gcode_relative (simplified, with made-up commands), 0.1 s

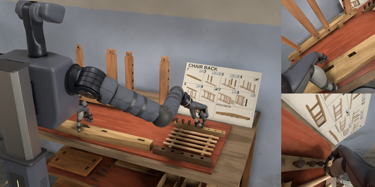R 584 -545 59, -24 -45 -86, 87 -50 2, 2, tips 15 34 124, 16 59 125, 6 44 68, -10 40 60, -21 40 55. L 319 -2 69, 0 -9 -100, -100 1 0, 88, tips 15 4 124, 21 -98 125, 4 -98 125, -13 -99 122, -28 -98 106. Base. Camera -985 -917 1000, 82 38 -43, 41 -91 -1

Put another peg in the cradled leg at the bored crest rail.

T1 G91 G1 X0.0 Y0.0 Z0.0 A0.0 B0.0 C0.0 S0.0
T1 M100 (middle) 0.0 0.1 -1.3
T1 M100 (ring) 0.0 0.4 -1.2
T1 M100 (little) -0.1 0.6 -1.0
T2 G91 G1 X0.1 Y0.4 Z-3.1 A0.0 B0.0 C0.0 S87.8
